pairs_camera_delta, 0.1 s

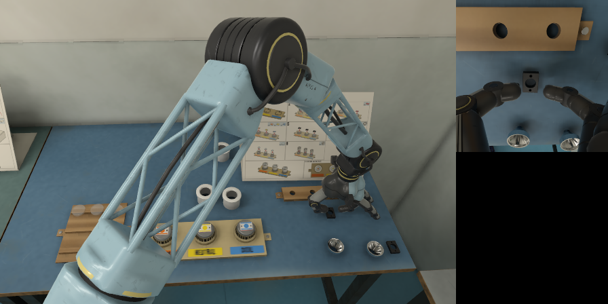R 327 183 1012, 0 69 72, 100 -1 2, 32, tips 0 -28 158, 30 124 157, 0 27 160, -30 124 157. Base. Camera 873, 2 -69 -72

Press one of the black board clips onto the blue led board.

position x=-1 y=+2 z=+2 rotation rx=+0.2 ry=+0.3 rz=+0.0 grip=-1 thumb thumb_x=+0 thumb_y=+0 thumb_z=+0 index index_x=+0 index_y=+0 index_z=+0 middle middle_x=+0 middle_y=+0 middle_z=+0 ring ring_x=+0 ring_y=+0 ring_z=+1 | base forward=+0 left=+0 turn_left=+0.0
